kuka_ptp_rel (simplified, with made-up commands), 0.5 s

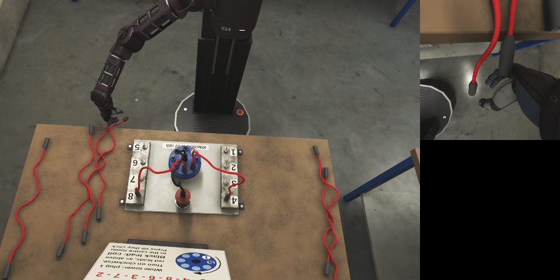R joints 10 53 -20 49 64 -67 25, 297 -488 763, -47 47 -75, 46 -59 -66, 33, tips 13 17 105, 20 62 106, 5 62 105, -8 34 55, -18 33 50. Torso joints 771. Base. Camera 1042 -153 2069, -44 7 -90, -2 100 8

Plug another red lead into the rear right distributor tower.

PTP_REL {A1 1.24, A2 -2.83, A3 -1.10, A4 -0.01, A5 -1.86, A6 0.28, A7 2.65}
